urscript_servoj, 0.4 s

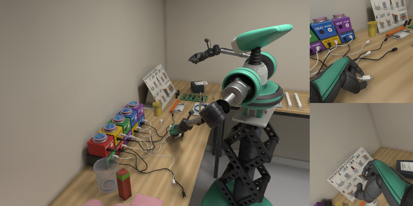R joints 61 78 -48 120 59 -49 115, 552 -243 361, 51 72 -47, 76 -63 -16, 16, tips 17 25 107, 17 69 108, 7 44 74, -10 40 66, -21 39 60. L joints 33 87 -75 122 25 -14 86, 365 247 16, 1 -47 -88, -100 -2 0, 10, tips 14 -27 125, 16 -60 126, 7 -45 64, -10 -42 56, -22 -41 52. Torso joints 346. Base. Camera -290 1421 895, 53 -73 -43, -82 -57 -4
servoj([1.0603, 1.3539, -0.8301, 2.0859, 1.0216, -0.8548, 2.0152]) # right
rq_move(213) # right
set_thumb([0.017, 0.025, 0.107]) # right
set_index([0.017, 0.069, 0.108]) # right
set_middle([0.007, 0.044, 0.074]) # right
set_ring([-0.010, 0.040, 0.066]) # right
set_little([-0.021, 0.039, 0.060]) # right
servoj([0.5841, 1.5256, -1.3022, 2.1285, 0.4325, -0.2483, 1.5070]) # left
rq_move(228) # left
set_thumb([0.014, -0.027, 0.125]) # left
set_index([0.016, -0.060, 0.126]) # left
set_middle([0.007, -0.045, 0.064]) # left
set_ring([-0.010, -0.042, 0.056]) # left
set_little([-0.022, -0.041, 0.052]) # left
set_torso([0.346])
set_base([0.000, 0.000, 0.0000])

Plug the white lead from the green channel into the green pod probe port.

rq_move(212) # right
servoj([0.5928, 1.5386, -1.2993, 2.1413, 0.4666, -0.2515, 1.4811]) # left
rq_move(215) # left
set_thumb([0.015, -0.024, 0.125]) # left
set_index([0.015, -0.070, 0.125]) # left
set_middle([0.007, -0.044, 0.073]) # left
set_ring([-0.010, -0.040, 0.064]) # left
set_little([-0.021, -0.039, 0.058]) # left
